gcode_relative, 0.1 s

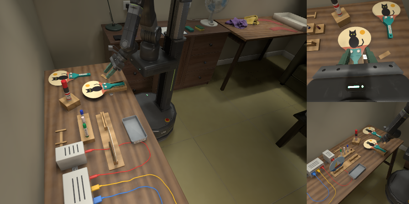R 440 139 115, 67 -9 -74, -13 -99 0, 47. Base. Camera 720 1051 781, -42 -59 -69, -86 51 9

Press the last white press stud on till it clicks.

G91 G1 X-11.1 Y1.0 Z14.9 A0.0 B0.0 C0.0 S59.7
